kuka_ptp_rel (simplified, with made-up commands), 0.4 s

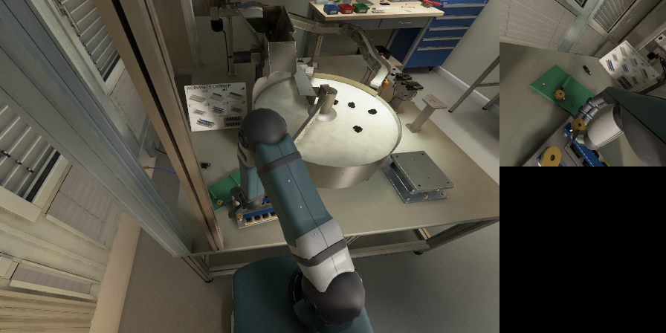R joints -22 53 126 -37 1, 470 187 69, 0 1 -100, 93 37 1, 18, tips 15 31 124, 24 64 125, 6 64 125. Torso joints 724. Base. Camera 15 167 919, 62 -5 -79, -8 -100 0

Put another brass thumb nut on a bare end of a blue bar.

PTP_REL {A1 -0.05, A2 1.74, A3 -0.86, A4 -0.87, A5 0.04}
GRIP(3.1)
